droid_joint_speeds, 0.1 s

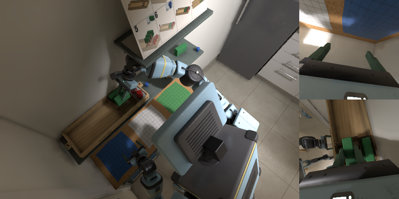R joints 145 14 -90 50 -53 83 -37, 635 -36 1184, 11 56 -82, 98 -21 -1, 29. L joints 39 16 -27 135 0 -83 23, 501 140 856, 80 -17 -57, 20 98 -1, 110. Torso joints 368. Base. Camera 253 212 1978, 27 -35 -90, -84 -54 -4

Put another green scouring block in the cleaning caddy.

[-0.09, 0.11, -0.01, 0.25, -0.04, -0.15, 0.06, 0.75, 0.00, 0.00, -0.01, 0.00, -0.01, -0.01, 0.00, 0.00, 0.000, 0.000, 0.000, 0.00]
